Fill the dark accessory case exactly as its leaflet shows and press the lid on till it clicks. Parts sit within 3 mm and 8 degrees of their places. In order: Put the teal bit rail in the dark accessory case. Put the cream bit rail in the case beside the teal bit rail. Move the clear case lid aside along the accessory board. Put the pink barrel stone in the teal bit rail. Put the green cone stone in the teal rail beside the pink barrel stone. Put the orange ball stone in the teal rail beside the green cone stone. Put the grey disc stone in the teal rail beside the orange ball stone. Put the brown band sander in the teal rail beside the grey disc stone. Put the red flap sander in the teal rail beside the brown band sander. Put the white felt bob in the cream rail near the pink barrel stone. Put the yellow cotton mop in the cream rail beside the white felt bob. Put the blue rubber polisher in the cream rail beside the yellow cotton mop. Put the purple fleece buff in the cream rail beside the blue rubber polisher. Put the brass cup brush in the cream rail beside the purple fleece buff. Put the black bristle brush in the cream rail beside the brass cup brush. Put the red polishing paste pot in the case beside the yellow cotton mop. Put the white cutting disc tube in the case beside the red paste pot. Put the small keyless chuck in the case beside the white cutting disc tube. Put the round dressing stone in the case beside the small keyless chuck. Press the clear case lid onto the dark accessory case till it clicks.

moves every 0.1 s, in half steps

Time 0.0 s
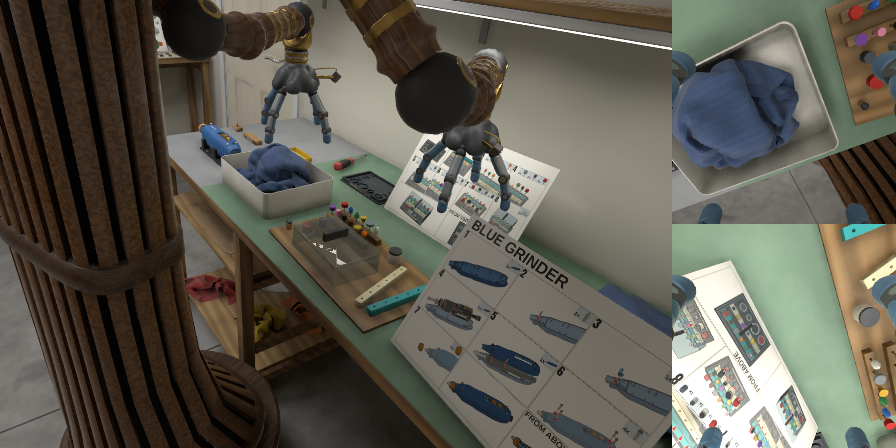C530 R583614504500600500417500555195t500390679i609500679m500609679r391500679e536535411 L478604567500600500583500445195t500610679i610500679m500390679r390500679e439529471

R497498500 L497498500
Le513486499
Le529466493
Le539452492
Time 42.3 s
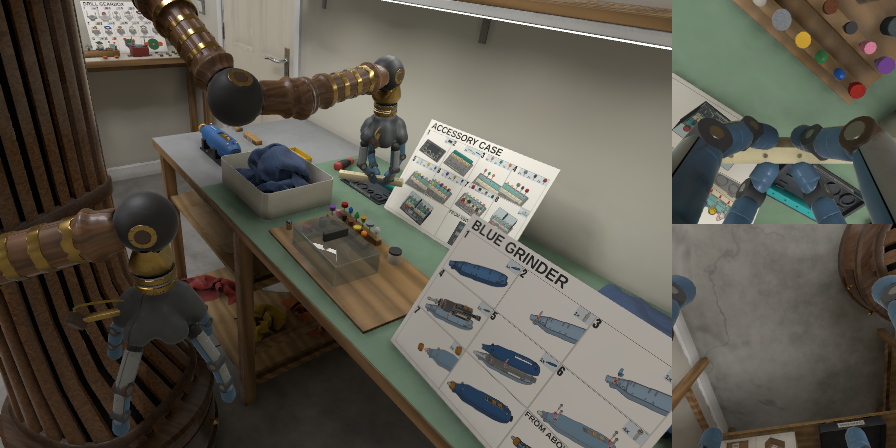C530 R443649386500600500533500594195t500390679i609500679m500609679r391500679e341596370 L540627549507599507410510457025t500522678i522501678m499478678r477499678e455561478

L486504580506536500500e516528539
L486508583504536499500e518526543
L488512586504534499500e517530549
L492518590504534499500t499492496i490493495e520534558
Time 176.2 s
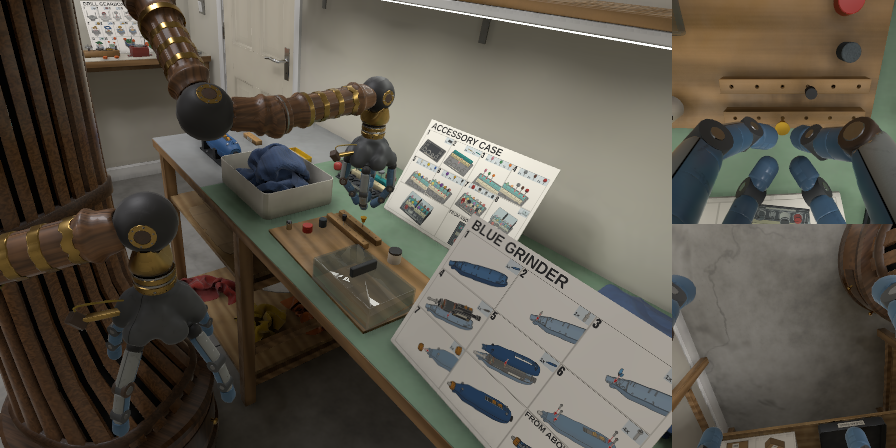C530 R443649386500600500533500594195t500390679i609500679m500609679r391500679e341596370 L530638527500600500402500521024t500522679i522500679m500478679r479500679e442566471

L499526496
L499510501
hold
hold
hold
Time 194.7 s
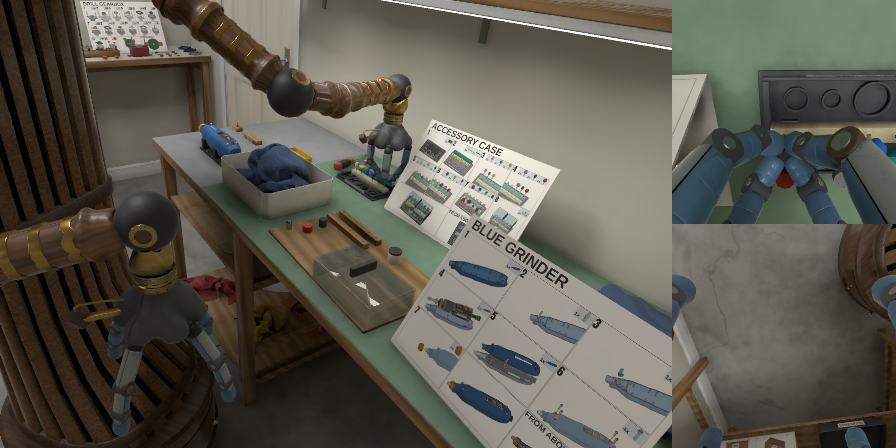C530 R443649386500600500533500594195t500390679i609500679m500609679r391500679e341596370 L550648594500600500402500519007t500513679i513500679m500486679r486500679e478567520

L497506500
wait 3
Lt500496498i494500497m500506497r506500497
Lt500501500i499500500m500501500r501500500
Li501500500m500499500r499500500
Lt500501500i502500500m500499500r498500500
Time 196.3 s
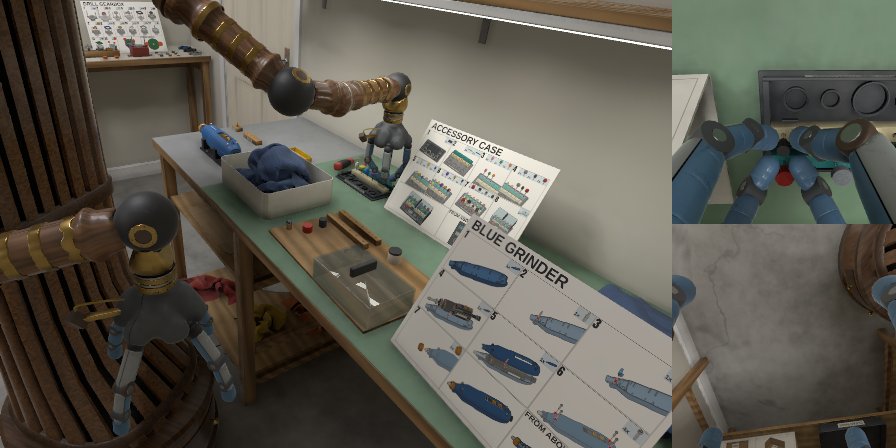C530 R443649386500600500533500594195t500390679i609500679m500609679r391500679e341596370 L550646594500600500402500519021t500521679i521500679m500480679r479500679e478566519

L490448495
L479434492
L465426483e496482460
L456420467e490480447
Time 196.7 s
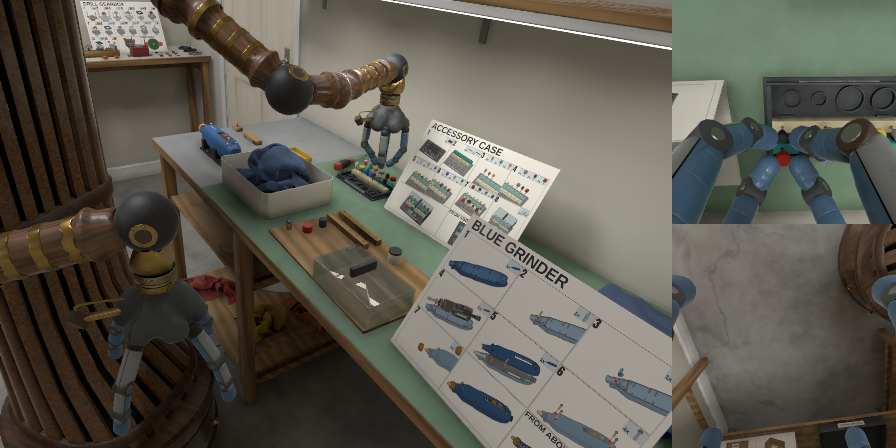C530 R443649386500600500533500594195t500390679i609500679m500609679r391500679e341596370 L545631591501600500402501519022t500521679i521500679m500479679r479500679e478563513

L456424454e485484444
L462432448e483486445
L469444450
L474456456
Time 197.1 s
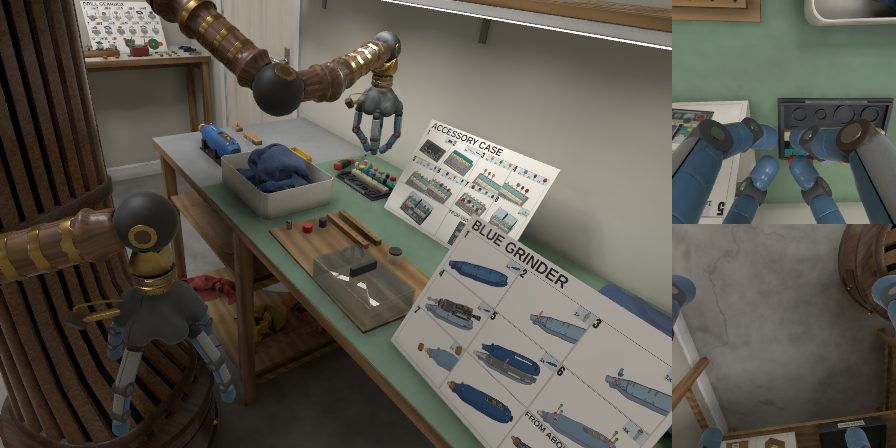C530 R443649386500600500533500594195t500390679i609500679m500609679r391500679e341596370 L537617580501600500402501519022t500521679i521500679m500479679r479500679e473560500

L479466465
L484472474e496480474
L491482484e503474479
L496492493e505482490
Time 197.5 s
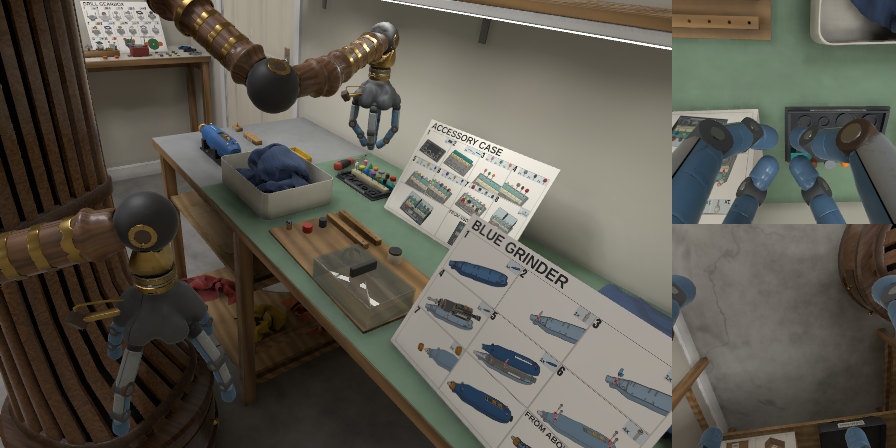C530 R443649386500600500533500594195t500390679i609500679m500609679r391500679e341596370 L534612574501600500402501519022t500521679i521500679m500479679r479500679e471557493

hold
hold
hold
hold
Lt500501500i501500501m500499500r499500500
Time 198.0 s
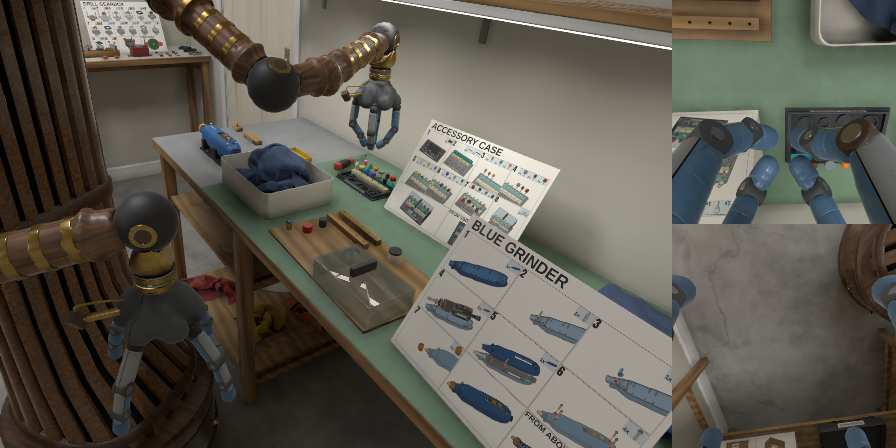C530 R443649386500600500533500594195t500390679i609500679m500609679r391500679e341596370 L534612574500600500402500519022t500521679i521500679m500479679r479500679e471556493

Lt500513504i517500506m500487504r484500506
Lt500542509i554500509m500458509r443500509
Lt500569505i593500496m500430505r404500495
Lt500561499i596500480m500430497r399500475
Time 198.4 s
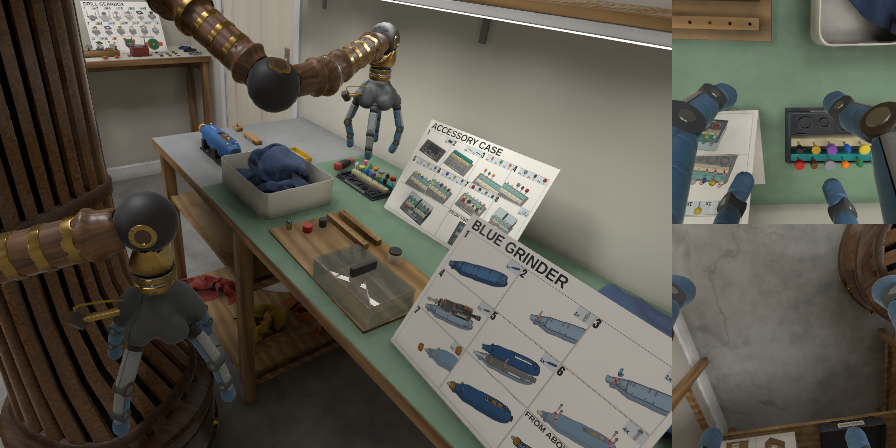C530 R443649386500600500533500594195t500390679i609500679m500609679r391500679e341596370 L534612574500600500402500519129t500576688i591500686m500428688r408500686e471556493

Lt500545492i571500472m500449491r430500471
Lt500524492
Lt500513495i517500487r485500489
hold
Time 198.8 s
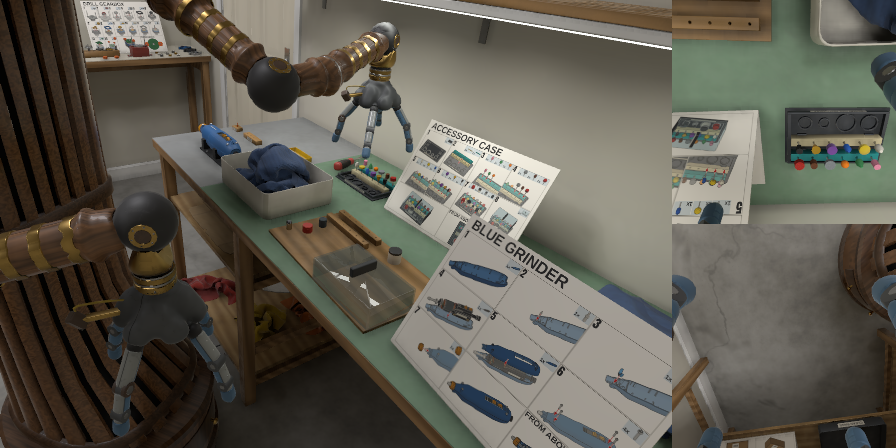C530 R443649386500600500533500594195t500390679i609500679m500609679r391500679e341596370 L534612574500600500402500519195t500609679i643500660m500391679r355500659e471556493

Li504500496
hold
Lt500499500e504492499
Le510472491
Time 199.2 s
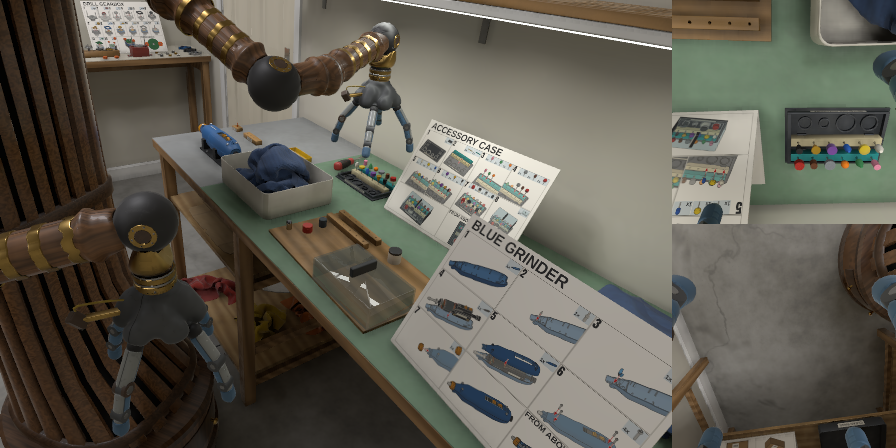C530 R443649386500600500533500594195t500390679i609500679m500609679r391500679e341596370 L534612574500600500402500519195t500610679i646500657m500390679r354500657e472556493

Le516450482
Le519442483
Le519440485
Le518442490
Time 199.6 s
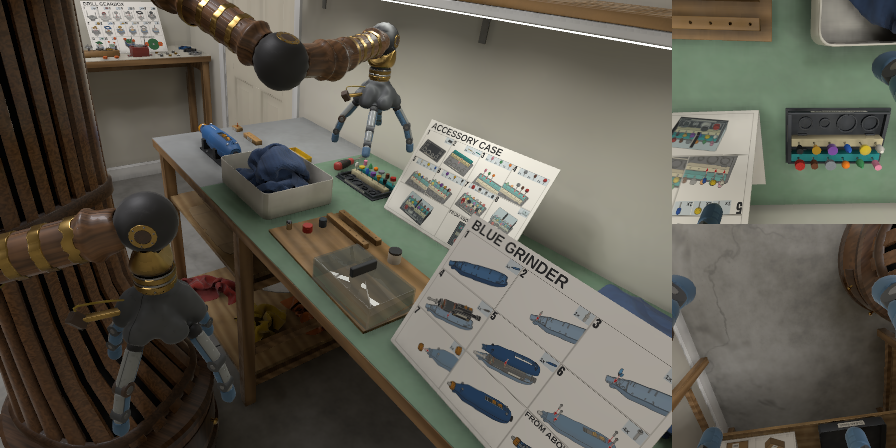C530 R443649386500600500533500594195t500390679i609500679m500609679r391500679e341596370 L534613574500600499402500519195t500609679i646500657m500390679r354500657e475544489

Le516444491
Le516444494
Le517442498
Le517440501
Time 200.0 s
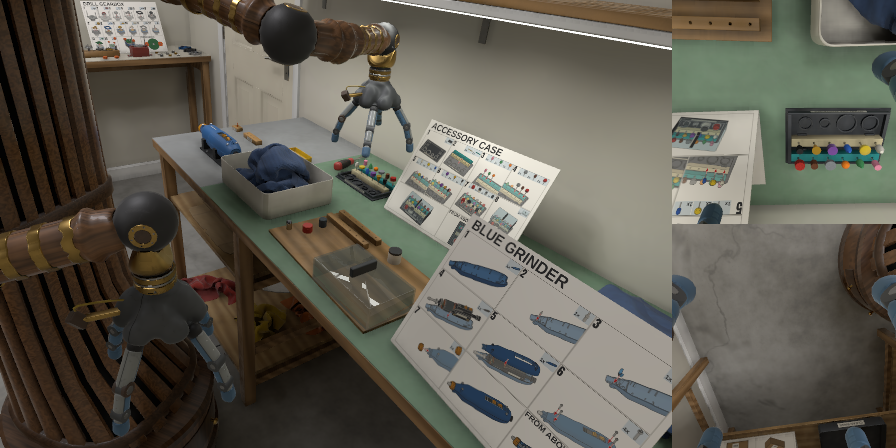C530 R443649386500600500533500594195t500390679i609500679m500609679r391500679e341596370 L534612574500600499402500519195t500609679i646500657m500390679r354500657e479531488

Le515442502
Le515440505
Le515440508
Le514438509
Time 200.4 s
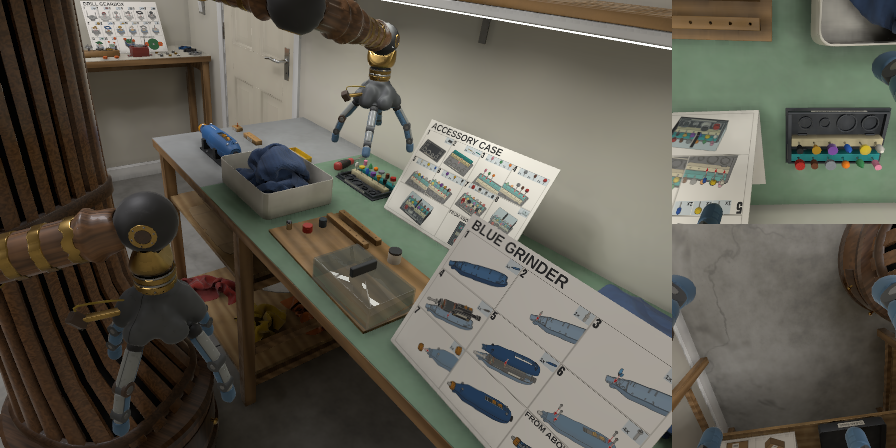C530 R443649386500600500533500594195t500390679i609500679m500609679r391500679e341596370 L534613574500600500402500519195t500609679i646500657m500390679r354500657e482517488

Le511448509
Re506498497
hold
hold
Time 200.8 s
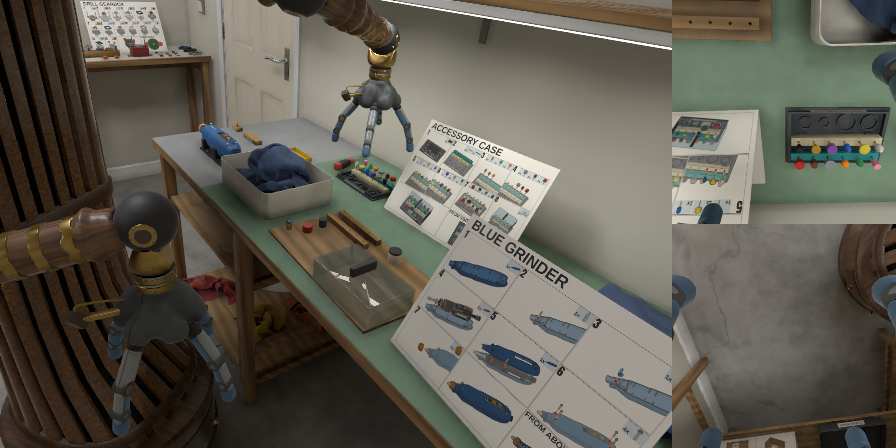C530 R443649386500600500533500594195t500390679i609500679m500609679r391500679e341596370 L535612574500600500402500519195t500609679i646500657m500390679r354500657e484509490

hold
hold
L492500494500504500500t500498500m500502500
L487502485500506500500t500492500m500507500
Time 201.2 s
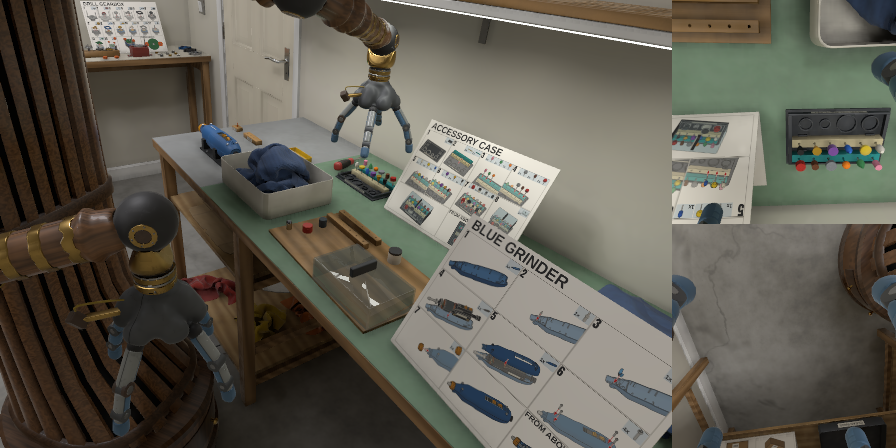C530 R443649386500600500533500594195t500390679i609500679m500609679r391500679e341596370 L534613573500600500402500521195t500608679i646500657m500392679r354500657e483510489

L484504479500508500500t500488500m500512500
L483504478500512500500t500489500m500511500
L482506474501514499500t500492500m500511499
L480506472501516499500t500494500m500511499
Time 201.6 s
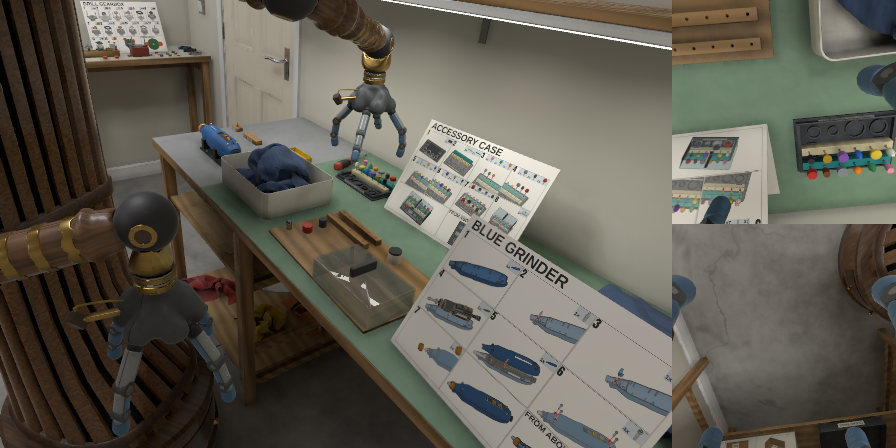C530 R443649386500600500533500594195t500390679i609500679m500609679r391500679e341596370 L530614567501600501405500530167t500594679i646500657m500407679r354500657e479511483

L479504471500518500500t500495500m500511500e481498476
Re506500500 L477502472500520500500t500495500m500512500
L477504472501520499500t500493500m500513500
L477504472501520499500t500492500m500512500
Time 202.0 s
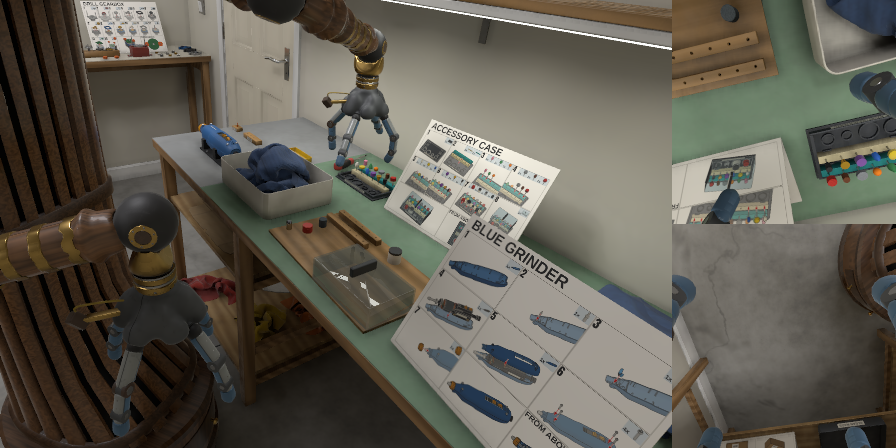C530 R443650386500600500533500594195t500390679i609500679m500609679r391500679e341596370 L526615562501600501409501542148t500588679i646500657m500420679r354500657e474511477

L480498472500522500500t500492500m500512500e480498478
L479502473500522500500t500492500m500512500e480496478
L481504476500520500500t500492500m500512500
L481504476500520500500t500492500m500512500
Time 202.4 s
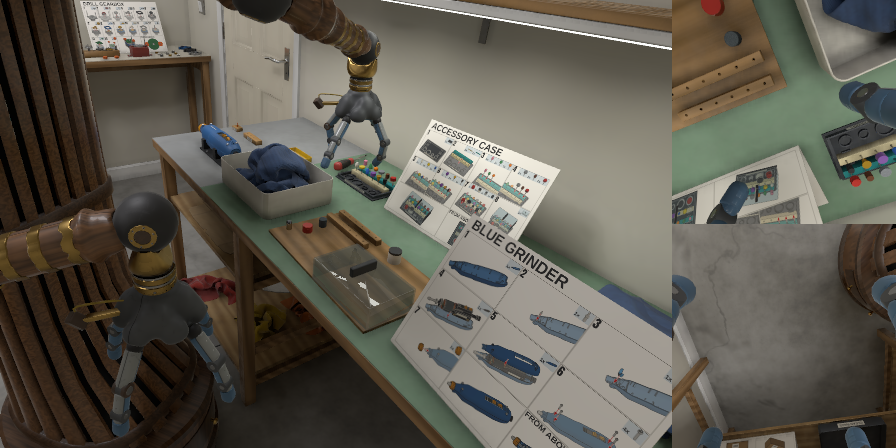C530 R443649386500600500533500594195t500390679i609500679m500609679r391500679e341597370 L521615555502600502419501558120t500576679i646500657m500436679r354500657e469511471

L480502478501522499500t500492500m500512500
L480502478501522499500t500490500m500512500
L481504479500520500500t500488500m500512500
L481504479501520501500t500488500m500512500e480504483
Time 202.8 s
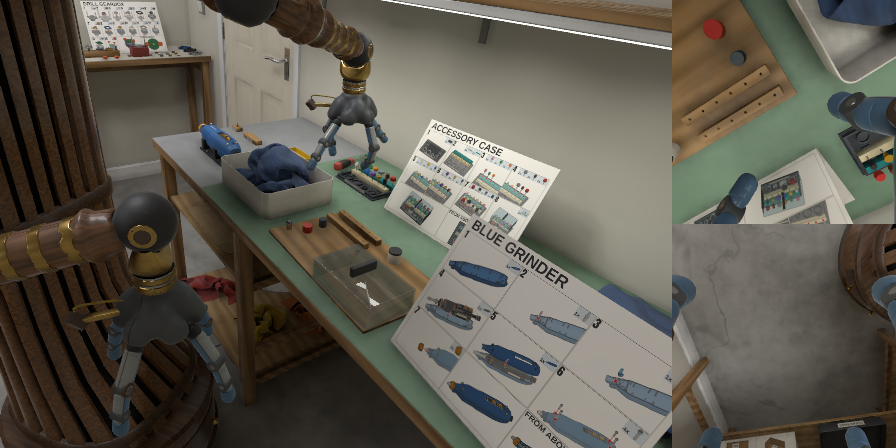C530 R443649386500600500533500594195t500390679i609500679m500609679r391500679e341596370 L517616549503600502429501571093t500563679i646500657m500451679r354500657e463512465

L480506481503522500500t500488500m500512500e476500479
L480506481501522499500t500488500m500512500e474504477
L480506478500520500500t500488500m500512500
L480504478500520500500t500488500m500512500
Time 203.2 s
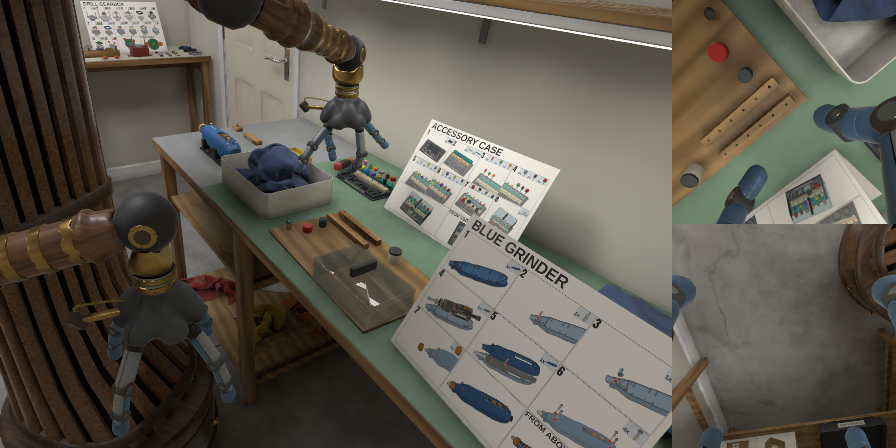C530 R443649385500600500533500594195t500390679i609500679m500609679r391500679e341597370 L513617544504600503442500581063t500548679i646500657m500465679r354500657e457513461

L481506479501522499500t500488500m500506500
L480508481503522500500t500488500m500506500
L478510479501520501500t500487500
L478510479500520500500t500499499m500504499
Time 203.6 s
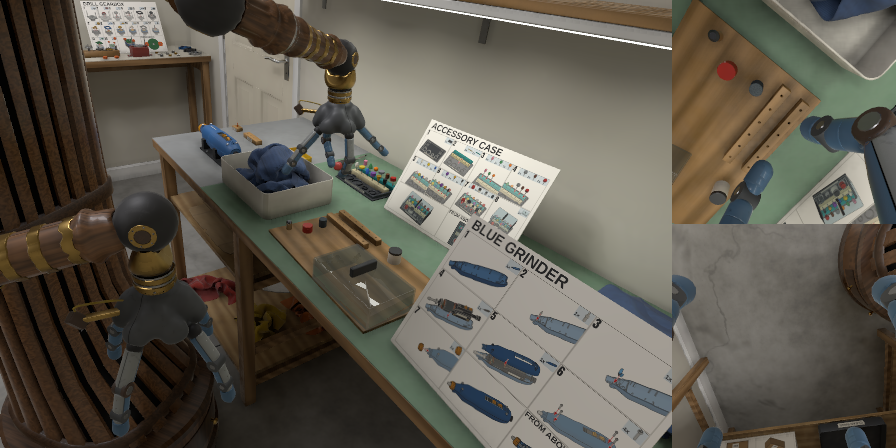C530 R443649386500600500533500594195t500390679i609500679m500609679r391500679e341597370 L509619539504600504456499590041t500532679i646500657m500472679r354500657e450515456

L477512480501522499500t500496498i497500503m500508497r502500502e472506484
L477514480503522500500t500496500i501500500m500500499r501500500e470512484
L476514479503520500500t500495500i499500501m500503499r501500500e465516483
L476516479503520500500t500495498i495500505m500505497r502500502e465516483
